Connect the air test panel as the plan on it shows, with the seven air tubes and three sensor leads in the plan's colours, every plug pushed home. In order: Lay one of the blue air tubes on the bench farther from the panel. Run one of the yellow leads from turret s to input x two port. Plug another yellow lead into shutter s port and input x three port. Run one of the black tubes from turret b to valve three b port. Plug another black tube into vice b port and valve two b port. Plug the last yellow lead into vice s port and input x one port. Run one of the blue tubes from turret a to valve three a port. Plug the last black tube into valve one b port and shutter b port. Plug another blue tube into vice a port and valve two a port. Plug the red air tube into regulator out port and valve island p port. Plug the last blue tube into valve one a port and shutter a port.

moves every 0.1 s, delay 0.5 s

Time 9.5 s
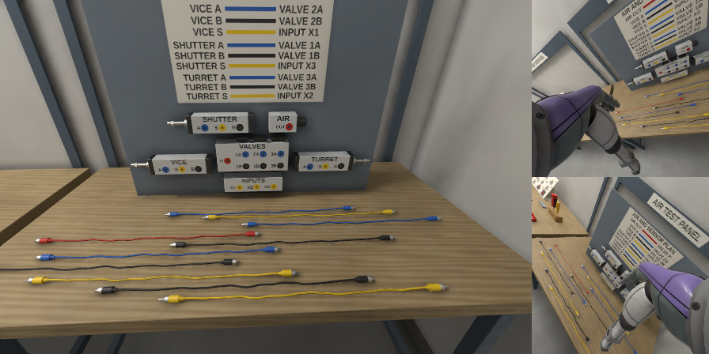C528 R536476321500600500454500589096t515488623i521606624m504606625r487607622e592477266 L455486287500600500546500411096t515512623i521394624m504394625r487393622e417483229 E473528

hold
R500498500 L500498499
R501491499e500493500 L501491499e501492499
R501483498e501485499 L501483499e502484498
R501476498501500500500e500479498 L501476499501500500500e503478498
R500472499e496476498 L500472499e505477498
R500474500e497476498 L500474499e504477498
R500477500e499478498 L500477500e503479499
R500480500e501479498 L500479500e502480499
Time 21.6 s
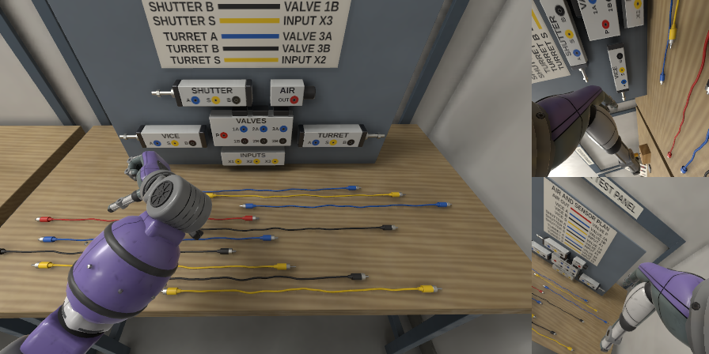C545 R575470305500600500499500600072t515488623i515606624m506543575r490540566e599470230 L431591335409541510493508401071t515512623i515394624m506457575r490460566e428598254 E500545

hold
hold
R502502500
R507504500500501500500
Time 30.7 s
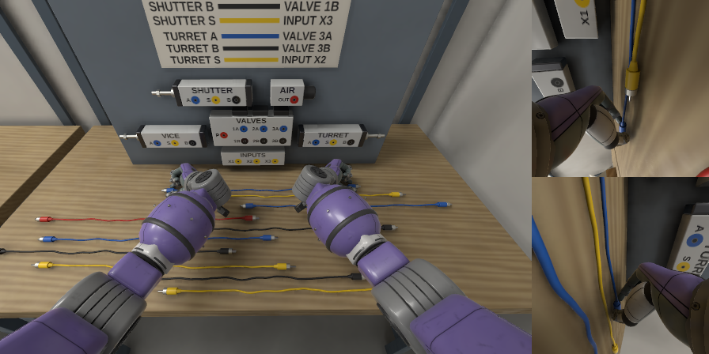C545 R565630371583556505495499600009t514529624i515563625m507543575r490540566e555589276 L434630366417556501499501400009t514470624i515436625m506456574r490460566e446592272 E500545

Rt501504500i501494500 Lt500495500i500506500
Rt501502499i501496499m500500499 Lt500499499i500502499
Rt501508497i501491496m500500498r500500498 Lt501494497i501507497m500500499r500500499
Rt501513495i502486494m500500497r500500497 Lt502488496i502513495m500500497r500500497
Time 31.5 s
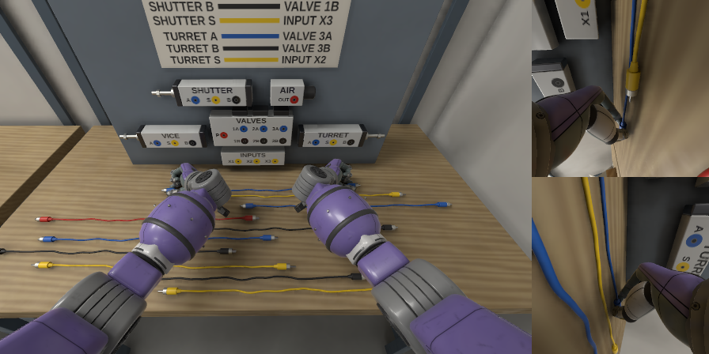C545 R565630371583556505495499600002t515535624i516560626m507543574r490540566e555589276 L435630366417556501499501400002t514465625i515439626m506456574r490460566e446592272 E500545

Rm500500497r500500497 Lm500500497r500500497
hold
R500500499m500500497r500501497 L500500499m500500497r500499497
R500494499 L500494498
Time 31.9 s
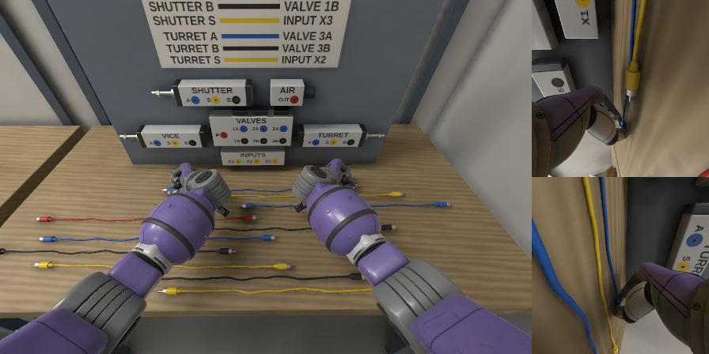C545 R565630371583556505495498600000t515536624i516559625m507544571r490540562e555589276 L434630366417556501499501400000t515463624i516440625m506456571r490460562e446592272 E500545

R499486498m500500497r500501498 L501486498m500500497r500499498
R499476497t501509497i501490497m500500497r500501499e508499499 L502476498t501491497i501511497m500500497r500499498e492498501
R500472495t501505498i500494498m500501498r500501499e510499499 L503471496t501495498i501507498m500499498r500499499
R504467492r500501500e513501496 L509467492t501494498i501508498r500499500
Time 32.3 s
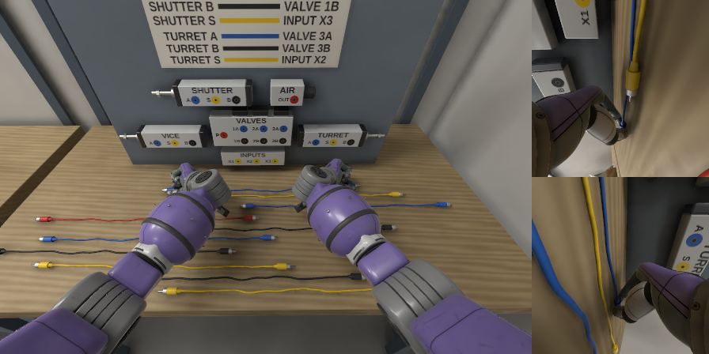C545 R565630371583556505495498600000t515536624i516559625m507544567r490541559e555589276 L434630366417556501499501400000t515463624i516440625m506456567r490460559e446592272 E500545

R512468486m500501501e518504492 L517468486m500500501
R525474477t501507498i501493498 L529474479i501507498
R536485471500501500500t501509498i501492498 L538485474t501491498i501509497
R543494468t501510497i502490497m500500499 L545493470t501490497i501510496m500500499
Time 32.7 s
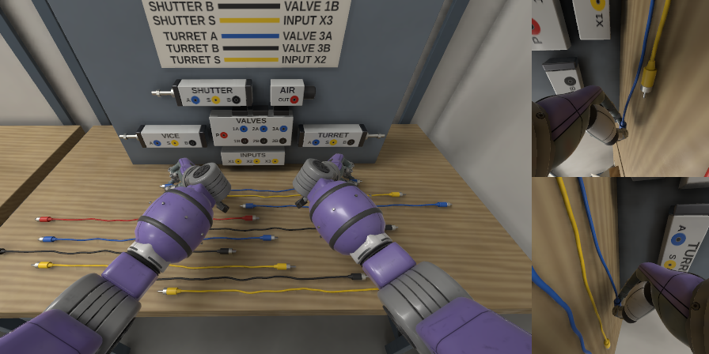C545 R565623370583556505495499600001t515536624i516559625m507544564r490542557e557590275 L435623364417556501499501400000t515463624i516440625m507456563r490458556e444592272 E500545

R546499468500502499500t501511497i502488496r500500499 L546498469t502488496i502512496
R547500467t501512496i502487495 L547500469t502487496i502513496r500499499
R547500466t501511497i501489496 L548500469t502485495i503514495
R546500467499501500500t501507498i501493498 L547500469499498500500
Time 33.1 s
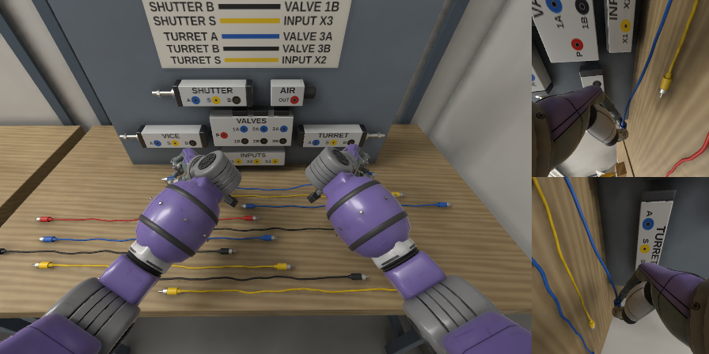C545 R572611362582556505495499600002t515535624i516559625m507545564r490543557e566592271 L444611358417556501499501400001t515464624i516440626m507456564r490458557e444593270 E500545

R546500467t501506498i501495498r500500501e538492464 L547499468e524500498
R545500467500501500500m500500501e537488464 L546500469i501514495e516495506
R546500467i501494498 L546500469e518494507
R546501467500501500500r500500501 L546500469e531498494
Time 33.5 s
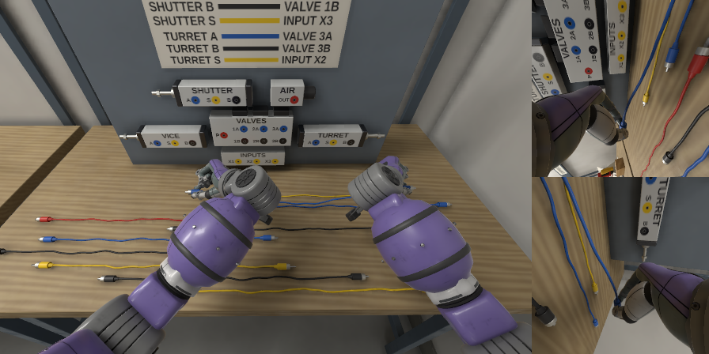C545 R591610349583556504496498600001t515535624i516558625m507545563r490543556e581595258 L463610345417556501499501400000t515464624i516441625m507455563r490457556e453597266 E500545

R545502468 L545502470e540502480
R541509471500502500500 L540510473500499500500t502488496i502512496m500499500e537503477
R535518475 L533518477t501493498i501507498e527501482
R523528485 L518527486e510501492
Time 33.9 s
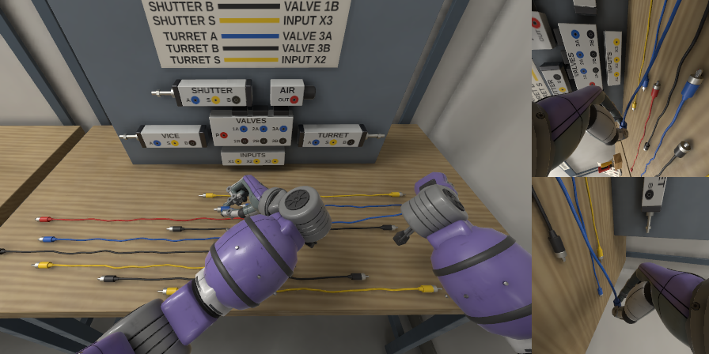C545 R610610334583556503497499600002t515535624i516559625m507545564r490543557e597592242 L483610331417556500500501400000t515463624i516441625m507455563r490457556e463597265 E500545

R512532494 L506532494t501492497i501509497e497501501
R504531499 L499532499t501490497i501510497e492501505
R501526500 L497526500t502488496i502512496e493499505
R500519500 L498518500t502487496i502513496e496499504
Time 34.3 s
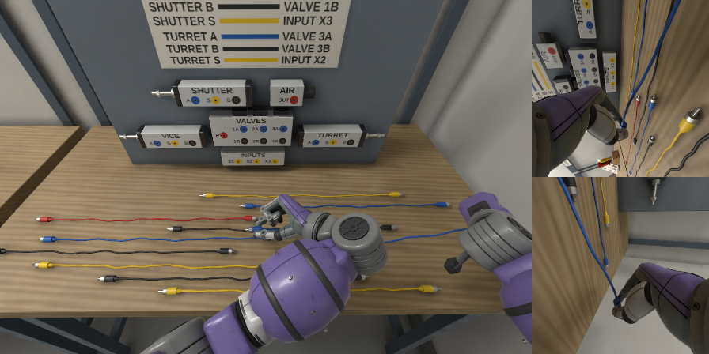C545 R628613322583556502498498600002t515535624i516559625m507545564r490543557e609584226 L501612320417556499501501400001t515464624i516441625m507455563r490457556e477597259 E500545

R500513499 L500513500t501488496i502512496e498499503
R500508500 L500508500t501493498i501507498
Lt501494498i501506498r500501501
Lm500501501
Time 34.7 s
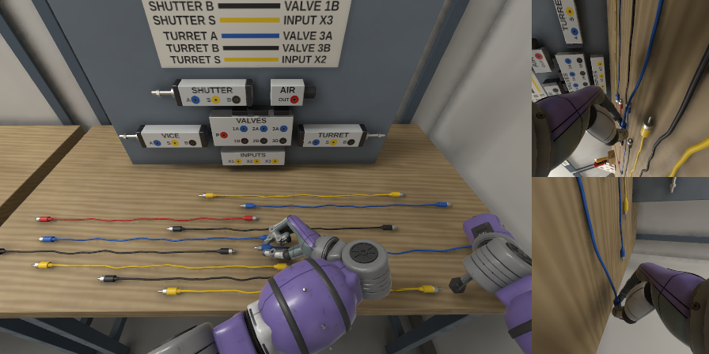C545 R633625319583556502499499600002t515535624i516559625m507545564r490543557e609585221 L504625317417555499501501400001t515464624i516441625m507455563r490457556e478598258 E500545

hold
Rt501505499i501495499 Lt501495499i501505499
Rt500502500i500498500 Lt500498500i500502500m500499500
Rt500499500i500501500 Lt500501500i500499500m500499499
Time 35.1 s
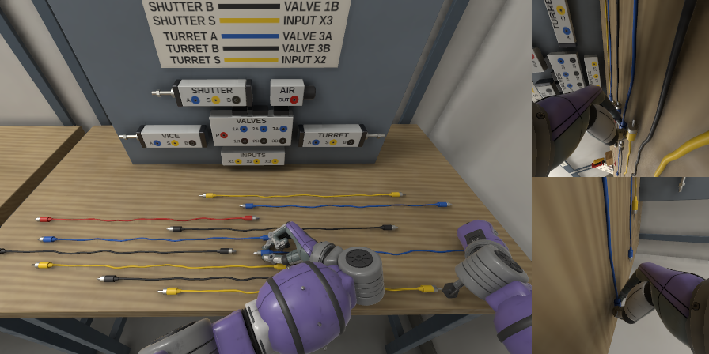C545 R634630319583556502499499600002t515535624i516559625m507545564r490543557e606587221 L503630317417556499501501400001t515464624i516441626m507455563r490457556e477597259 E500545

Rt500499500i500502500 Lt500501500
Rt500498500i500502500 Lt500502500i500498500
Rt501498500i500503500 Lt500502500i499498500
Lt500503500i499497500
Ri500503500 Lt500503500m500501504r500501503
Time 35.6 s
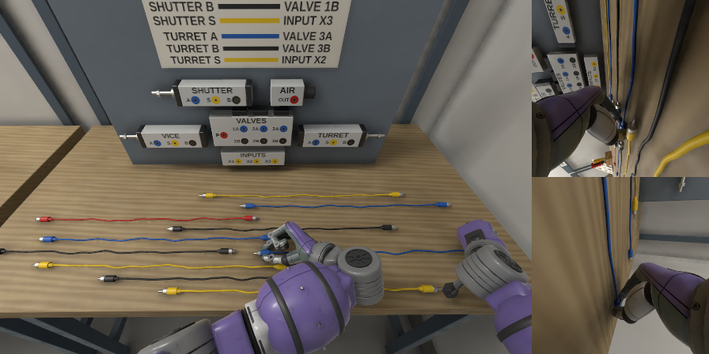C545 R634630319583556502499499600003t515534624i516559626m507545564r490543557e606587222 L504630317417556499501501400002t515465624i516440626m507455563r490458557e477597259 E500545

Rt500499500 Lt500503500r500501505
Ri499502500 Lm500501507r500502506
Rt501498500 Lr500501505
R500500500 Lm499500504r500501504
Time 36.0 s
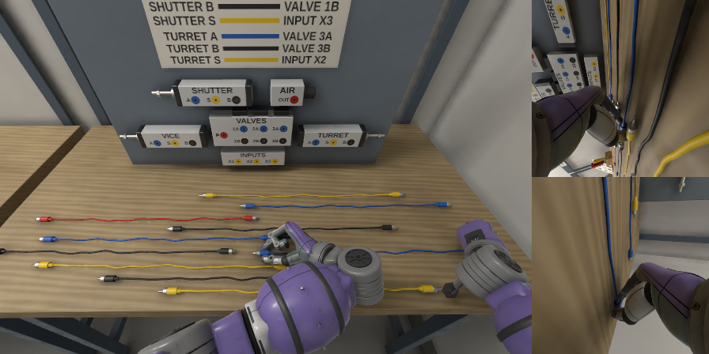C545 R634630319583556502499499600006t515532624i516561625m507545564r490543557e606587222 L503630317417556499501501400006t515467624i515438626m507455563r490458557e477597259 E500545

Lr500500503
Rt501499500i500499500 Lm500500502
R500499500 L500499500m500500502
R500494500 L500494500m500500502
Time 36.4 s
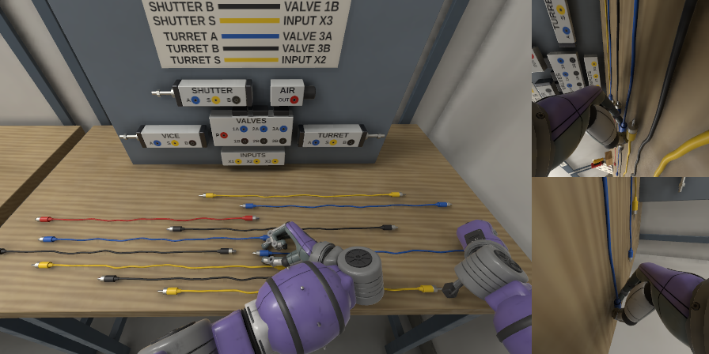C545 R634630319583556502499499600007t514532624i515563625m507545564r490543557e606587222 L503630317417556499501501400009t515470624i515435626m507456569r490459562e477597259 E500545

R500488500 L500488500m500500502
R500481500i500501500m500500503r500499504 L500481500m500500502e502500498
R500476500m500499507r500499505 L499476501e504502494
R496472505500499500500m499500505r500499505 L495473505e503501497
R490472511m499501504r500499505 L490473512e497499504
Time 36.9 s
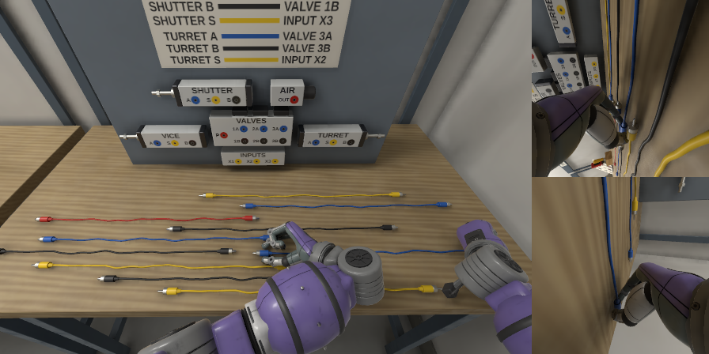C545 R633630319583556502499499600009t515530624i515563625m507545564r490543557e606587221 L504629317417556499501500400009t515470624i515435626m506456572r490460566e477597259 E500545

R480478522500499500500m500500502 L480479523500501501500e485495517
R472490531499499500500m500500502r500499502 L472490531e472491528
R466496538499498500500m500500502 L466496538500501500500e464486533
R464498540500498500500m500500502 L464499540500501500500e466486529
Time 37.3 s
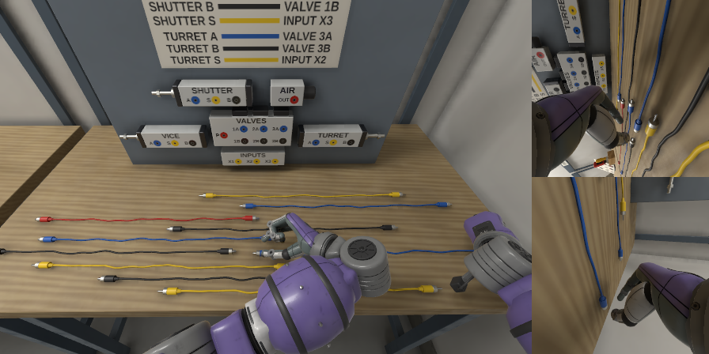C545 R633621319583556502498499600009t515530624i515564625m507544569r490542561e609585221 L503621317417556499501500400009t515470624i515435626m506456574r490460566e477598258 E500545

R463499540501498500500 L463500541500501500500e470488521
R464500538500498500500 L465501539500502499500
R465499537500498500500m500499501 L466500538
R466500537500498500500 L466500537e480488513
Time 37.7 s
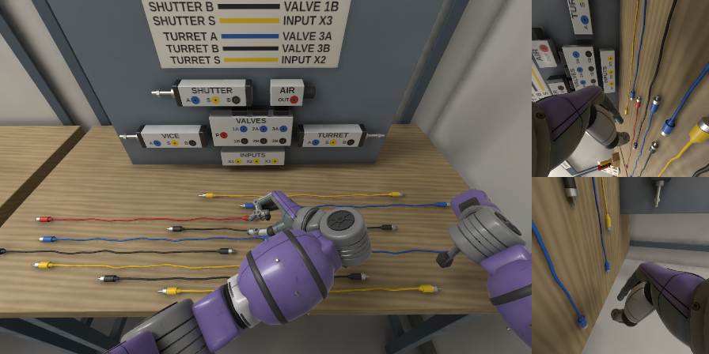C545 R624614329583556503497499600009t515530624i515564625m506544571r490540566e607586230 L494613327417556500500500400009t515470624i515435626m506456574r490460566e472596265 E500545

R468503534501498500500 L469502534501501500500e482488513
R473506529501497500500 L473507529501502500500
R481514520 L481514521
R488519514 L488519514
